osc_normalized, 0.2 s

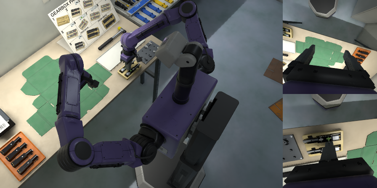R 473 -188 45, -1 14 -99, 3 99 14, 1. L 427 190 309, 0 0 -100, 0 100 0, 94. Base. Camera -108 499 1260, 29 -41 -86, -82 -57 0

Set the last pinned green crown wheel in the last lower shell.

[0.004, 0.003, -0.001, -0.004, -0.003, -0.001, 0.95, 0.000, 0.000, 0.000, 0.000, 0.000, 0.000, -1.00, 0.000, 0.000, 0.000]
